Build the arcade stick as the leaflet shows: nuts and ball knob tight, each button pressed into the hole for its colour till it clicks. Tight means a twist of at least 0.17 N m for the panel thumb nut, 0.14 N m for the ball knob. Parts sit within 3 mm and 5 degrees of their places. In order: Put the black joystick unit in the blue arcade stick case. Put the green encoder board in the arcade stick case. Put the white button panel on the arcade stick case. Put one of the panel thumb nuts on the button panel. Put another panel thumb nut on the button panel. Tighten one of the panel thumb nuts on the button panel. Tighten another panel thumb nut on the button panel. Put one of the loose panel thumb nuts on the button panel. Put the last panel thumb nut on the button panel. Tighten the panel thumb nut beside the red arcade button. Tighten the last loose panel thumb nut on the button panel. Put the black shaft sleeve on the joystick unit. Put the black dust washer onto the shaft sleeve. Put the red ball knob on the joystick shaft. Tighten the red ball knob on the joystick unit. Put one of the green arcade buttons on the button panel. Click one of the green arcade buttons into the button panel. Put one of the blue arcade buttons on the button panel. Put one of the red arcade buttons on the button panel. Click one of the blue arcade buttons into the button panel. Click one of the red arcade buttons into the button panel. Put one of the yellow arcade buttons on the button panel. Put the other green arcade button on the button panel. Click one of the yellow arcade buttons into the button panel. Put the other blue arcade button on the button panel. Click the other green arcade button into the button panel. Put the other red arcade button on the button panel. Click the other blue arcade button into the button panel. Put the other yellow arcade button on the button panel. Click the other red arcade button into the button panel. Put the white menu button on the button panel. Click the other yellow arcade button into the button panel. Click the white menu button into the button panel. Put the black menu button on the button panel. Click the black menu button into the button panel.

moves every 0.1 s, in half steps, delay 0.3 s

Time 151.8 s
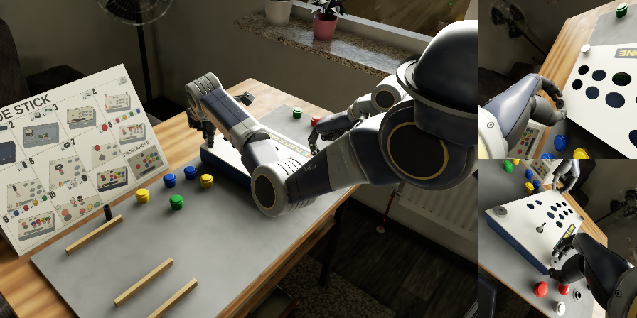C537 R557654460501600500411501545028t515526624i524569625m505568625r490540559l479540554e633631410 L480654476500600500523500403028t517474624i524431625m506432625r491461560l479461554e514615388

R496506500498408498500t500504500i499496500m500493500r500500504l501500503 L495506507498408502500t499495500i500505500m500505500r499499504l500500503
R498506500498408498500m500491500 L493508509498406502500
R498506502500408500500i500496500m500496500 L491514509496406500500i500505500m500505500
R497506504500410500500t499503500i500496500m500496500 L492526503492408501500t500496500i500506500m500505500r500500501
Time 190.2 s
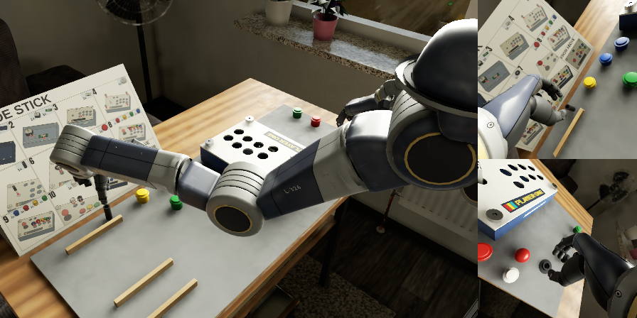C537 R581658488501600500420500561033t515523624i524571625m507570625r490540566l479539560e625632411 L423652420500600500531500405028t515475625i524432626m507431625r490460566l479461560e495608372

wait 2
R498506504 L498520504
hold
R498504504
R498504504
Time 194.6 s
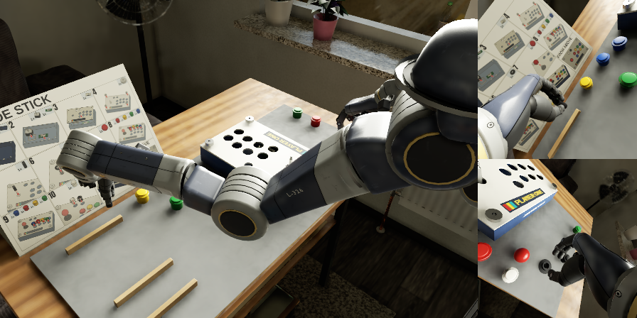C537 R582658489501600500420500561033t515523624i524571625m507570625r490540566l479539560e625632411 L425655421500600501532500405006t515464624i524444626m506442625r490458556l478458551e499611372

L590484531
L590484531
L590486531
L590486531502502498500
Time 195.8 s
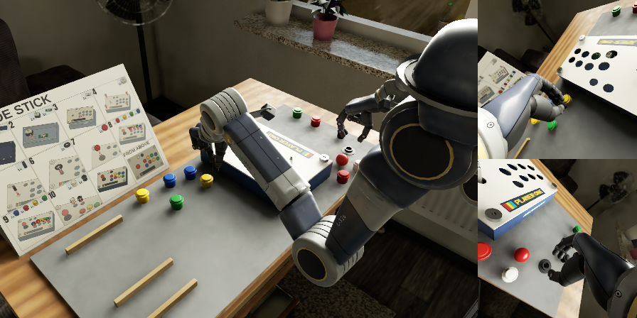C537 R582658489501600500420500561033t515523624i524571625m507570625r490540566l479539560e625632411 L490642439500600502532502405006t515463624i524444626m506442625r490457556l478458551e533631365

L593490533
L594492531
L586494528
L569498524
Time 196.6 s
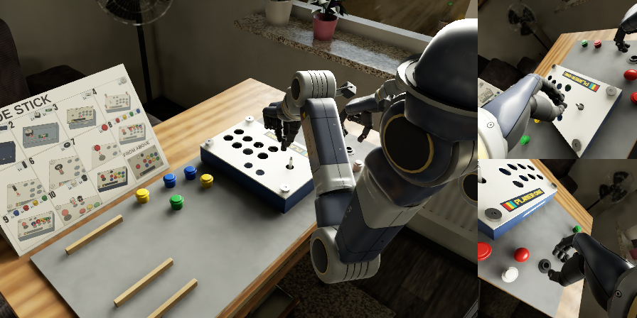C537 R582658489501600500420500561033t515523624i524571625m507570625r490540566l479539560e625632411 L530636451501600504532504405006t515464624i523444625m506442625r490457556l478458551e539632366

L498514504
L498508504500500500500
hold
L496504502
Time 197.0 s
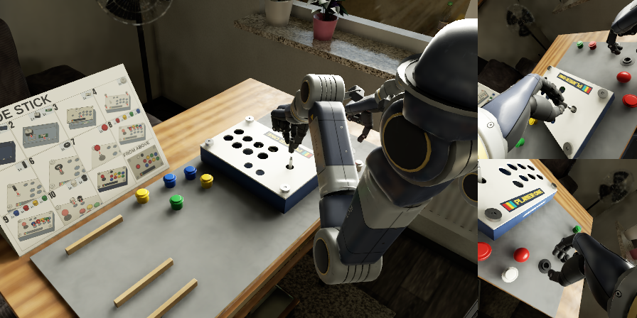C537 R582658489501600500420500561033t515523624i524571625m507570625r490540566l479539560e625632411 L533638453501600504532504405006t515464624i523444625m506442625r490457556l478458551e540632364

hold
hold
hold
hold
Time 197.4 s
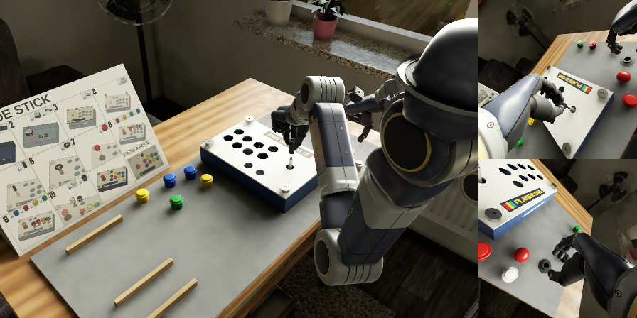C537 R582658489501600500420500561033t515523624i524571625m507570625r490540566l479539560e625632411 L533639453501600505532504405006t515464624i523444625m506442625r490457556l478458551e540632364

hold
L497506504
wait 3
R496522502
R496540502
R498544500498500502500
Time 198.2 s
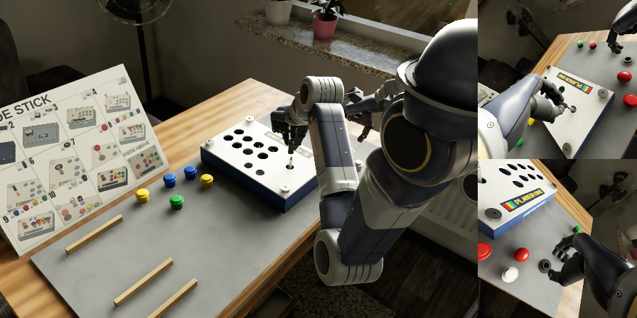C537 R582658489501600500420500561033t515523624i524571625m507570625r490540566l479539560e625632411 L533639453501600505532504405006t515464624i523444625m506442625r490457556l478458551e540632364

R498542500
R496534502
R496524502t500504500i500497500m500496500
R496516500i500496500m500495500
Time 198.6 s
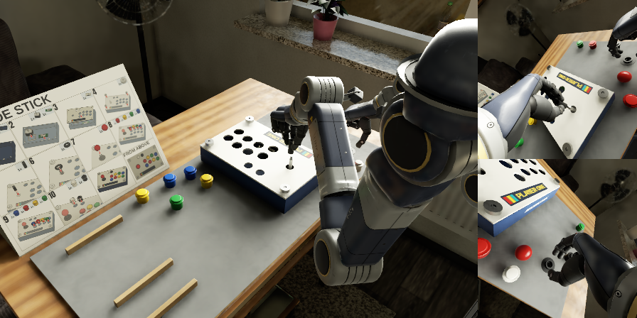C537 R582663489500600500420500560033t515523624i524571625m507570625r490540566l479539560e625632410 L533639453501600505532504405006t515464624i523444625m506442625r490457556l478458551e540632364

R496512502t500504500i500496500m500495500
Rt500504500i500496500m500495500
Ri500496500m500501500 L498506504
Rt500505500i500496500 L500508504
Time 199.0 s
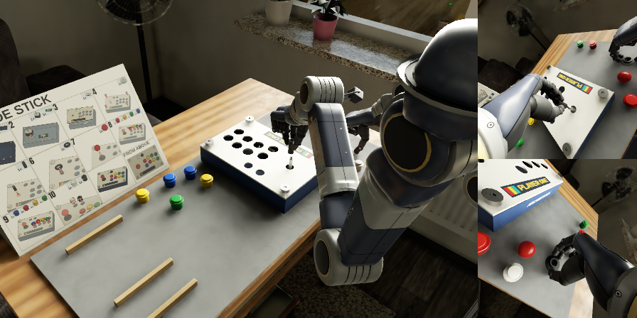C537 R582669489500600500420500561029t515525624i524569625m507568625r490540566l479539560e626632409 L533639453501600505532504405006t515464624i523444625m506442625r490457556l478458551e540632364

Rt500506500i500496500 L500510504
R496510500i500496500 L500510504
Rt500508499i499500500 L501510506
Rt500509499 L501512506
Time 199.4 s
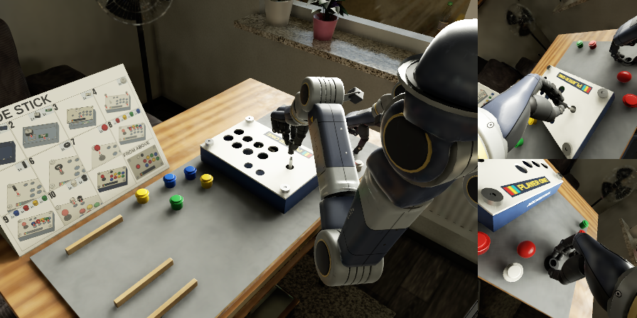C537 R582669489500600500420500561024t515526625i524564625m507566625r490540566l479539560e626632409 L533640453501600505532504405006t515464624i523444625m506442625r490457556l478458551e540632364

R496510502t500506498i499497499m500498499 L498514504
R496502502t501510497i499495499m499496499r500500498l500500498 L498516504
R496494502t501514496i499492498m499495498r500500497l500500497 L497518504
R496482502m500496499l501500497 L498518502t503489497i499506498
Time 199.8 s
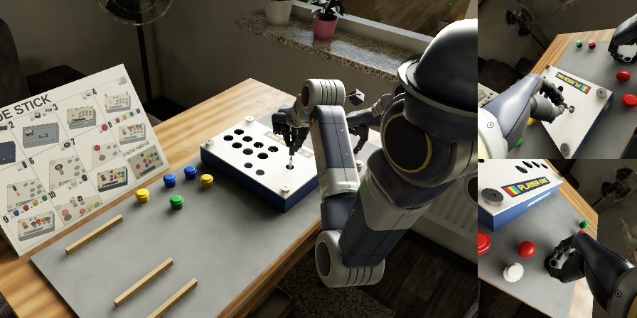C537 R582669489500600500420500561022t515528625i524563626m507567625r490540566l479539560e626632409 L534641453501600505532504405006t515464624i523444625m506442625r490457556l478458551e540632363

R496472502r500500497l501501497 L498516502
R496470500m500499500r500500497 L498514502
R496472500r500500497l500500498 L498514502
R496486502r500500497l500500498
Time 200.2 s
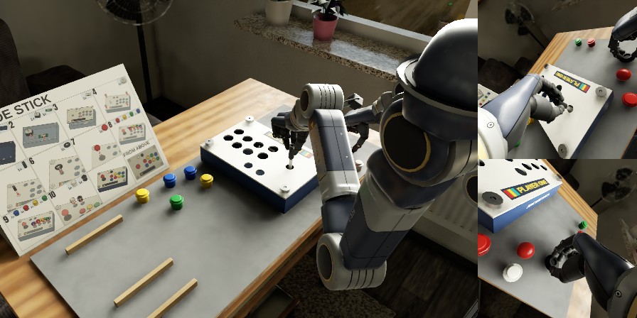C537 R582666489500600500420500560018t515531624i524565626m506563624r490540563l479539557e626632409 L534644453501600504532504405006t515464624i523444625m506442625r490457556l478458551e541633362

R496498502 L497508504
Rr500501497l500501498
hold
Lt501490497m500504499
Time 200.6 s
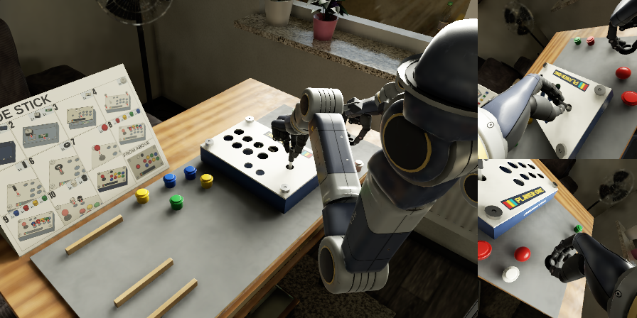C537 R582660489500600500420500560017t514532624i524565626m506562624r490540560l479540555e625632411 L534645453501600505532504405006t516464624i524444625m506442625r490457556l478458551e541633361

Rr499501499l500501499
hold
hold
Rr500501499
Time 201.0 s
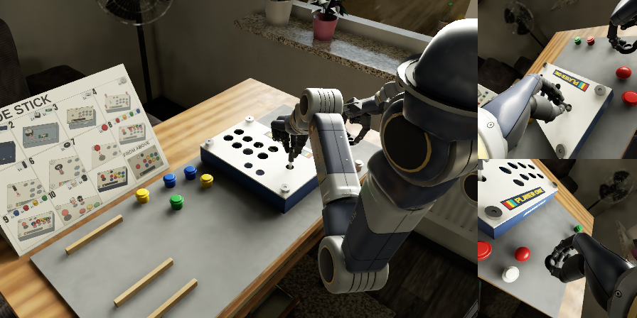C537 R582660489500600500420500560017t514532624i524565626m506562624r490541557l479541552e625632411 L534646453501600505532504405006t516464624i524444625m506442625r490457556l478458551e541633361

hold
hold
L498514502
L498526502
L498530502
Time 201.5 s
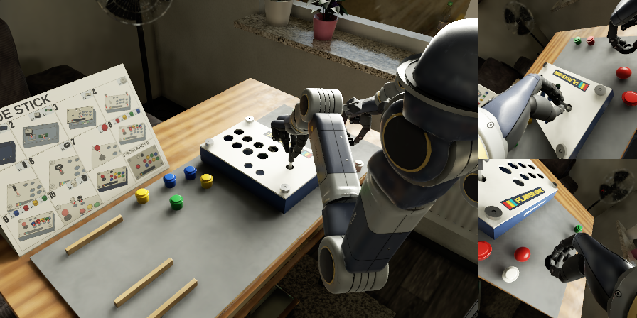C537 R582660489500600500420500560017t514532624i524565626m506562624r490542556l478542552e625632411 L534646453501600505532504405006t515464624i524444625m506442625r490457556l478458551e541633361

L498530504
L498530504
L498528502t500492497i499505498m500503498
L498518502500502500500t500497499i500502499m500501499
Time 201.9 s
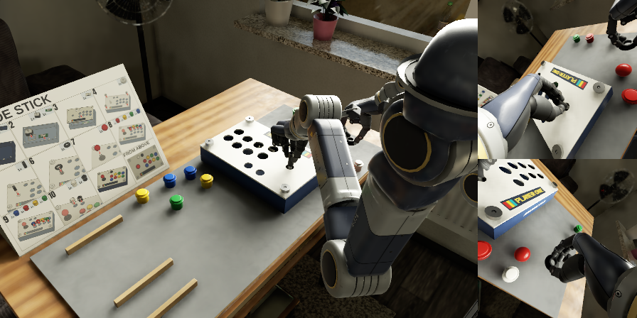C537 R582660489500600500420500560017t514532624i524565626m506562624r490542556l478542551e625632411 L534649453501600505532504405006t515464624i524444625m506442625r490457556l478458551e542633359

Lt500501500i500499500m500499500
Lt501502500i500497500m500498500
Lt501503500i500496500m500497500
Lt500504500i500496500m500496500
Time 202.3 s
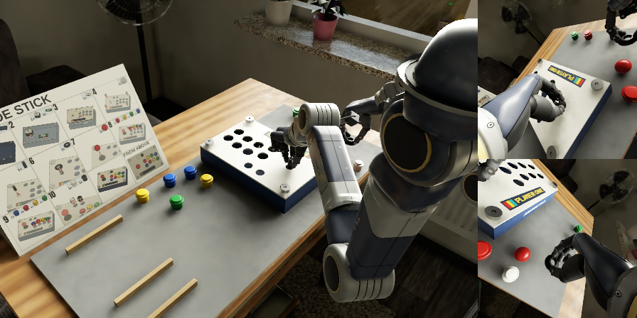C537 R582660489500600500420500560017t514532624i524565626m506562624r490542556l478542551e625632411 L534654453501600505531504405006t515464624i524444625m507442625r490457556l478458551e543633357

Lt500507500i500492500m500493500r500502504l500502504
Lt500505500i500494500m500495500r500501504l500501503
Lr500502507l501502506
L496504502t500501500
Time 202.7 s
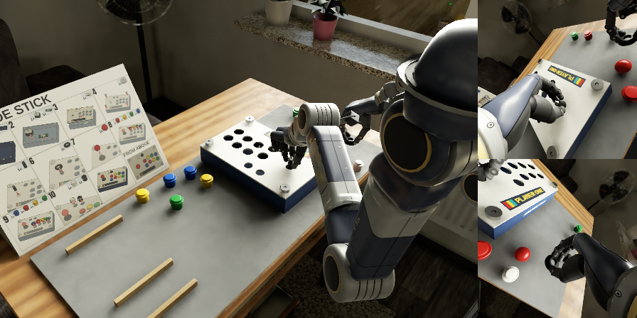C537 R582660489500600500420500560017t514532624i524565626m506562624r490542556l478542551e625632411 L534654453501600505531504405014t515467624i524440625m507438625r490457556l478458551e543633357

R492502499 L496500502r500501505l500500503
R474494487 L498476504r500500502l500500502
R454484471 L492454503t500504500i500496500m500496500r500500502l500500502
R434474458 L465456492498500500500t500511500i500489500m500490500
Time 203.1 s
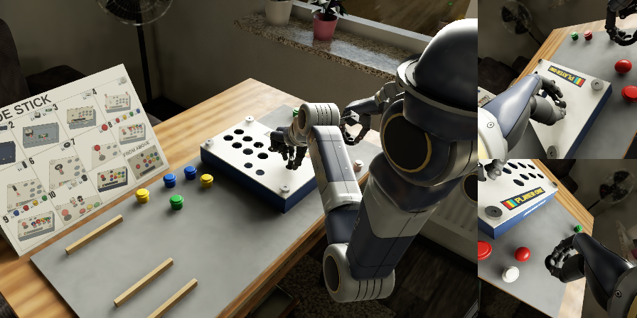C537 R582660489500600500420500561017t514532624i524565626m506562624r490542556l478542551e625632411 L534653453501600505531504405024t515472624i524434625m507433625r490460564l479461557e543633357

R421468447e522488461 L431468480
R415466444 L408486475498500500500
R413466444 L398502474
R413468444500498500500 L398512472496500500500
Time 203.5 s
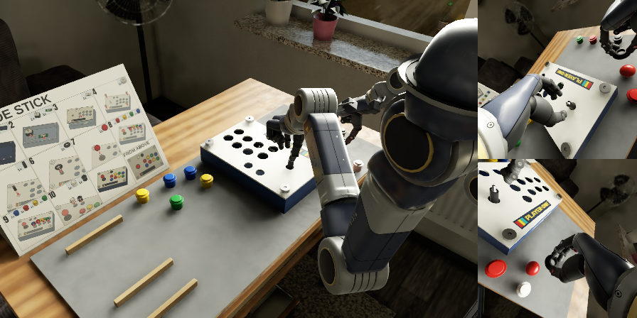C537 R571655481500600500420500560017t514532624i524565626m506562624r490542556l478542551e627632411 L529644451501600505531504405038t515479624i524427625m507427625r490460566l478461559e541633361

R415470444 L398514472
R414472442 L398516472
R414474442 L398518472498500502500
R425482449 L398520472
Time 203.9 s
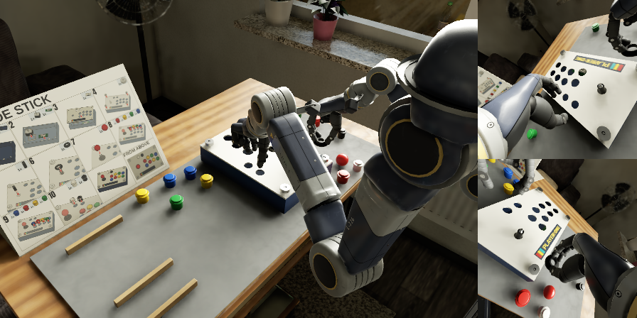C537 R553646468500600500420500560017t514532624i524565626m506562624r490542556l478542551e627633418 L507644444501600503532502405045t515483624i524423625m507423625r490460566l478461559e539633361

R441492461 L398520472498500500500
R463508476 L398522472498500500500
R483520490 L400524474498500500500
R492520497 L415526478498500502500
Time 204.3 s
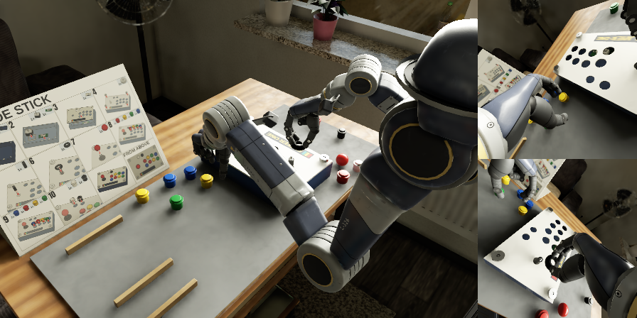C537 R537641456500600500420500560017t514532624i524565626m506562624r490542556l478542551e619634433 L485647437500600502531502405045t515483624i524423625m507423625r490460566l478461559e534631363

R494514501 L436526486
R496510502 L461528493
L482528500
L492522503
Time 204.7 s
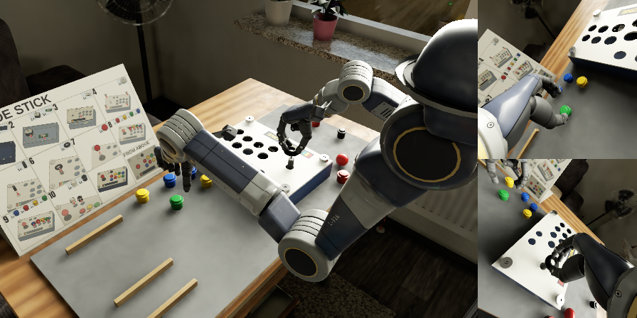C537 R534643453500600500420500560017t514532624i524565626m506562624r490542556l478542551e617633435 L466651430500600500531500405045t515483624i524423625m507423625r490460566l478461559e526629367

L494516503
hold
L497508504
hold
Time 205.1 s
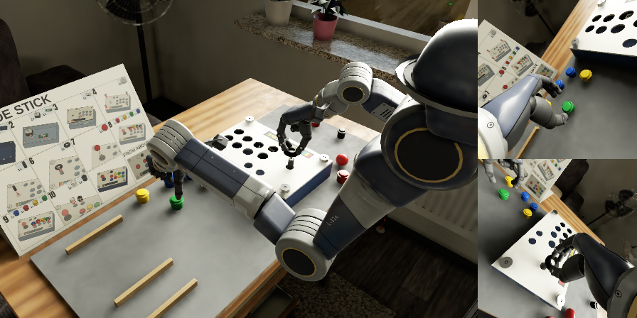C537 R534644454500600500420500560017t514532624i524565626m506562624r490542556l478542551e618633434 L463655429500600500531501405045t515483624i524423625m507423625r490460566l478461559e524628367

hold
hold
R498510500502500504500
R498516498503500508500
R498516500
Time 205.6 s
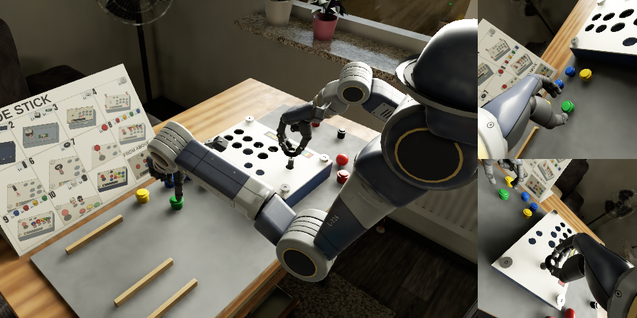C537 R534644454500600500420500560017t514532624i524565626m506562624r490542556l478542551e618633434 L463656429500600501531501405045t515483624i524423625m507423625r490460566l478461559e525628367

R496516500
R496518500
R496518500
R496516502 L495504505
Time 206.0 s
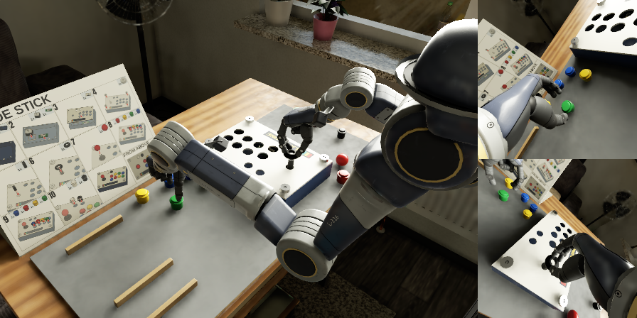C537 R534645453496600501420497560017t514532624i524565626m506562624r490542556l478542551e621634431 L463656429500600501531501405045t515483624i524423625m507423625r490460566l478461559e525628367

R496516500
R496516500
R496516500
R496516500
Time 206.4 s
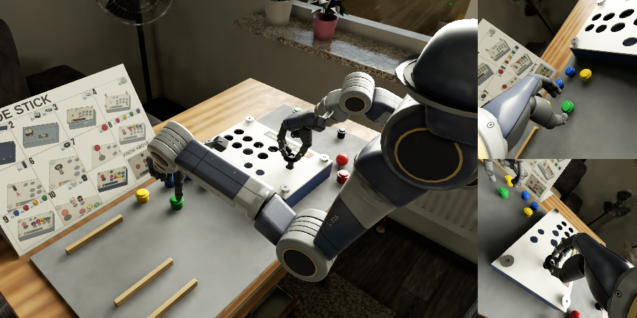C537 R534648453496600501420497560017t514532624i524565626m506562624r490542556l478542551e622634429 L463656429500600501531501405045t515483624i524423625m507423625r490460566l478461559e525628367

hold
hold
R496510500
R496506500
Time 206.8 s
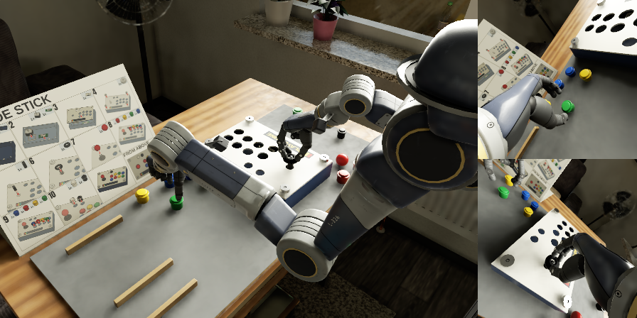C537 R534649453496600501420496560017t514532624i524565626m506562624r490542556l478542551e622634429 L463656429499600501531501405045t515483624i524423625m507423625r490460566l478461559e525628367

hold
R494508501
R496508498
R498508498
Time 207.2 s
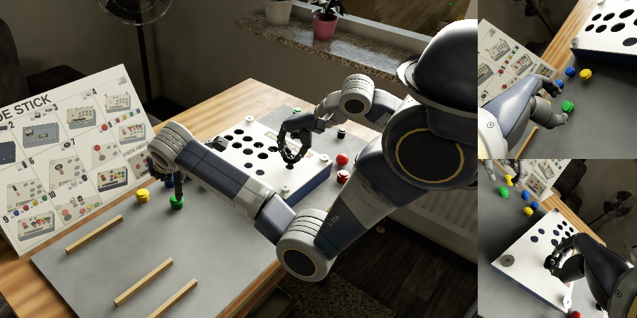C537 R534649453496600501420496560017t514532624i524565626m506562624r490542556l478542551e622634429 L463656429500600500531501405045t515483624i524423625m507423625r490460566l478461559e525628367

hold
R498508502
hold
R498508504
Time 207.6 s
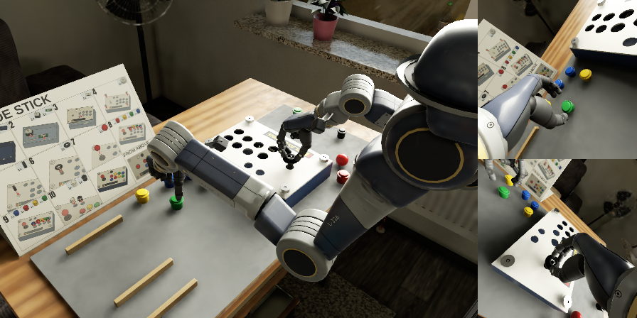C537 R534649453496600501420496560017t514532624i524565626m506562624r490542556l478542551e622634429 L463656429499600501531501405045t515483624i524423625m507423625r490460566l478461559e525628367

R497508504
R495508505
R492508503
R492508501
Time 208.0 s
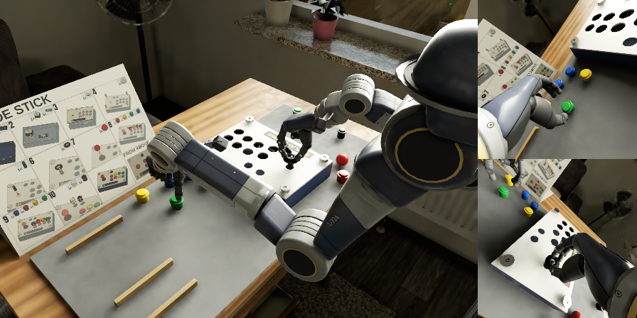C537 R534649453496600501420496560017t514532624i524565626m506562624r490542556l478542551e622634429 L463656429500600501531501405045t515483624i524423625m507423625r490460566l478461559e525628367

R494508499
R496508497 L495506505
R498508496
R500508498
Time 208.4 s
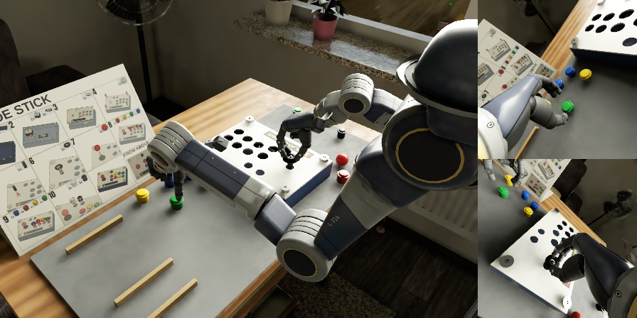C537 R534649454496600501420496560017t514532624i524565626m506562624r490542556l478542551e622634429 L463656429500600501531501405045t515483624i524423625m507423625r490460566l478461559e525628367

R502508500
R502508504
R499508506
R495504507
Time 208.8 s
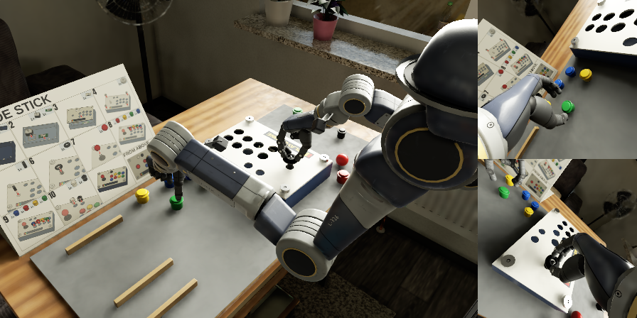C537 R534649453496600501420496560017t514532624i524565626m506562624r490542556l478542551e622634429 L463656429500600501531501405045t515483624i524423625m507423625r490460566l478461559e525628367

R492504503
R492506499
R494510499
R496512498
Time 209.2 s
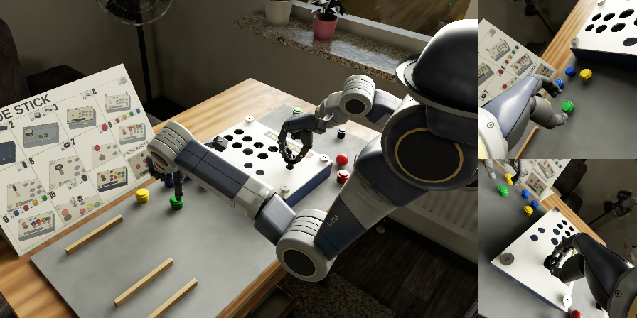C537 R535649454496600501420497560017t514532624i524565626m506562624r490542556l478542551e622634428 L463656429500600501531501405045t515483624i524423625m507423625r490460566l478461559e525628367

hold
hold
hold
R494514503
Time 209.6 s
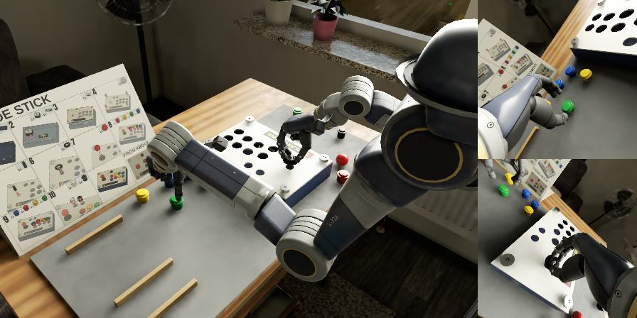C537 R534650453497600501420497560017t514532624i524565626m506562624r490542556l478542551e623634428 L463656429500600501531501405045t515483624i524423625m507423625r490460566l478461559e525628367

R496524502
R496528500
R496524500r500501500
R496516500t501507498i499493498m500502500r500500501l500500501
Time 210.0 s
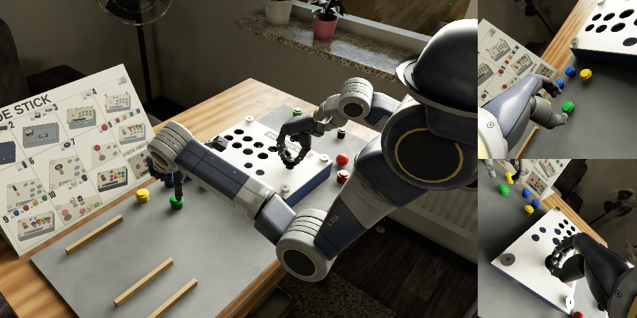C537 R534652453496600501420497560017t514532624i524565626m506562624r490542556l478542551e623634428 L463656429500600501531501405045t515483624i524423625m507423625r490460566l478461559e525628367

Rt501499499i499499499m500505501r500499504l501499504
Rt501493500i499503499m500507501r500499506l501498507
Rt501492500i499504499m500505501r500499504
Rt500493501l500499504
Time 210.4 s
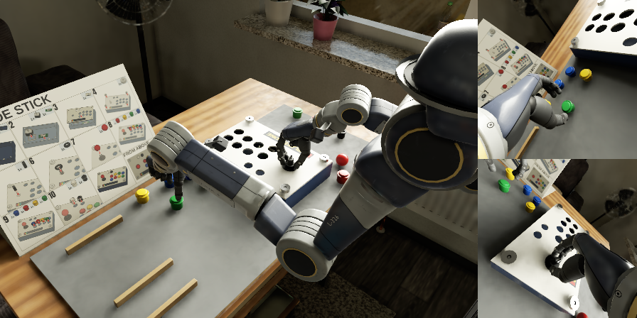C537 R534655453496600501420497560017t514532624i524565626m506563624r490542557l478541552e624634426 L463656429500600501531501405045t515483624i524423625m507423625r490460566l478461559e525628367

Rt500497500r500500502
R496504500r500500502
R496500500t500501500r500500502
R496480500r500500502
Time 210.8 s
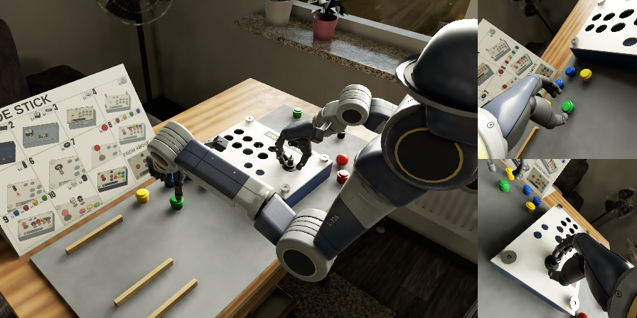C537 R534655453496600501420497560029t515525624i523569625m506569625r490541562l479539558e624634426 L463656429500600501531501405045t515483624i524423625m507423625r490460566l478461559e525628367

R498458502500498500500t500495500i500505500m500506500
R509450507500490500500t500492500i500507500m500508500r500499501
R522454513500482498500t500493500r500499501
R539474522500474498500
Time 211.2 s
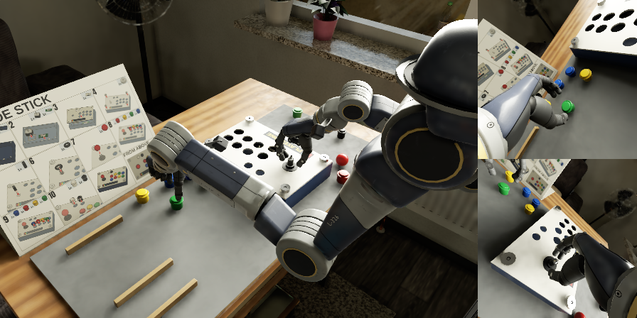C537 R534653453496600501420496560030t515524624i523569625m506569625r490541565l479539559e623634427 L463656429500600501531501405045t515483624i524423625m507423625r490460566l478461559e525628367

R550496530500470498500t500499500
R554508532500468498500
R554512532500466498500
R554514532500466498500
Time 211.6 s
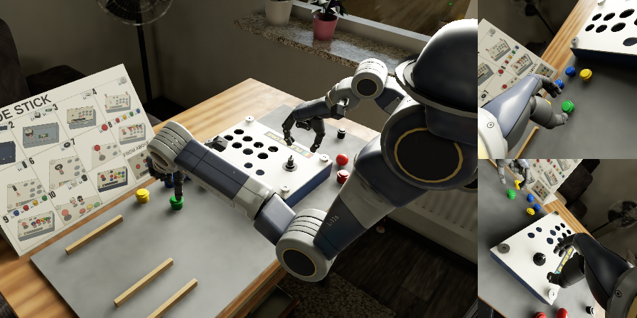C537 R541643457497600501412497547045t515517624i523576625m506577625r490540566l479539559e623634427 L463656429500600501531501405045t515483624i524423625m507423625r490460566l478461559e525628367

R554516530500466498500
R554518530500466496500
R554522530500466496500
R554524532500468498500
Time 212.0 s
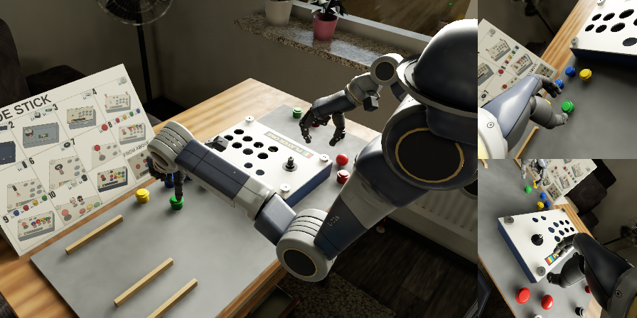C537 R554644463497600500403498524045t515517624i523576625m506577625r490540566l479539559e625633420 L463656429500600501531501405045t515483624i524423625m507423625r490460566l478461559e525628367

R552524530500468498500
R541526525500472498500
R531528520500478498500
R516528512500488500500
